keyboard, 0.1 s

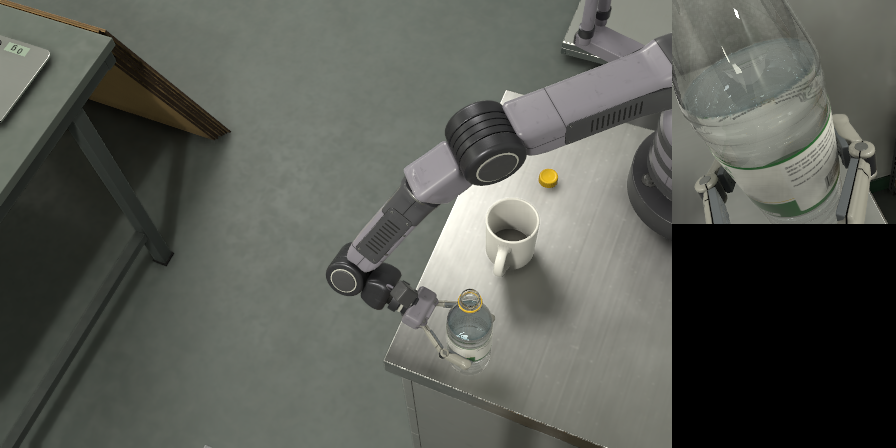R 52 1157 464, 84 26 -48, -50 2 -86, 62. Camera 1230, -11 86 50, 99 12 0

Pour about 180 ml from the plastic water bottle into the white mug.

> x9
